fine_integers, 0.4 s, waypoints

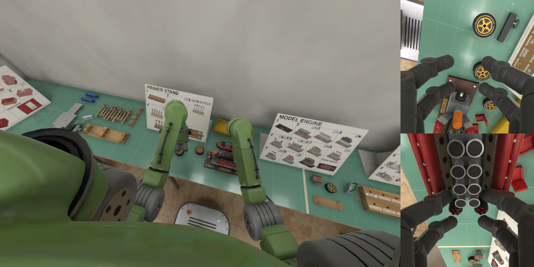R 426 -114 144, -1 -27 -96, 100 -1 -1, 32, tips 18 -23 146, 18 24 147, -18 21 146, -18 -21 146. L 403 189 191, 0 0 -100, 97 26 0, 31, tips 18 24 147, 18 -23 147, -18 -23 146, -18 23 146. Base. Camera 98 18 851, 50 13 -85, 26 -97 0
42622,-11435,14441,20911,20710,-2962,3155,1785,-2338,14624,1842,2417,14693,-1842,2087,14610,-1842,-2086,14623,40273,18919,19120,19085,24928,-7,3095,1794,2372,14703,1842,-2323,14660,-1842,-2279,14608,-1842,2297,14613,0,0,0

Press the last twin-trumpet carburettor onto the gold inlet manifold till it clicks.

41919,-13211,17946,22040,20392,-2266,3141,1886,-2337,14622,1842,2377,14691,-1842,2312,14664,-1842,-2321,14666,40280,18955,19103,19085,24928,-7,3072,1796,2369,14708,1842,-2314,14665,-1842,-2264,14604,-1842,2330,14622,0,11,1
